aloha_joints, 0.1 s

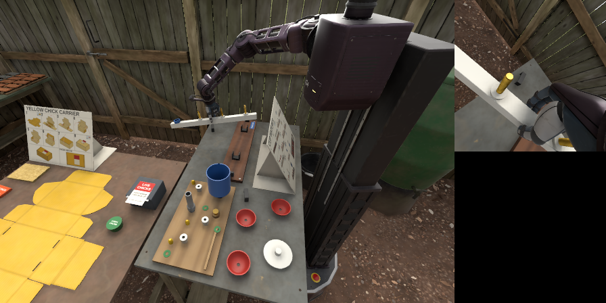R joints 75 51 -119 69 -99 65 -57, 453 -387 160, -8 33 -94, -17 -93 -31, 23, tips 13 22 104, 20 57 105, 4 57 105, -9 35 47, -18 35 43. Torso joints 849. Base. Camera 383 585 758, 0 -76 -65, -100 3 -3
[1.305, 0.890, -2.070, 1.204, -1.732, 1.128, -0.987, 0.29, 0.013, 0.022, 0.104, 0.020, 0.057, 0.105, 0.004, 0.057, 0.105, -0.009, 0.035, 0.047, -0.018, 0.035, 0.043, 0.849, 0.000, 0.000, 0.000]

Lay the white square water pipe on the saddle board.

[1.286, 0.884, -2.059, 1.208, -1.689, 1.196, -0.778, 0.10, 0.016, 0.051, 0.092, 0.018, 0.041, 0.100, 0.004, 0.041, 0.098, -0.009, 0.035, 0.047, -0.018, 0.035, 0.043, 0.849, 0.000, 0.000, 0.000]
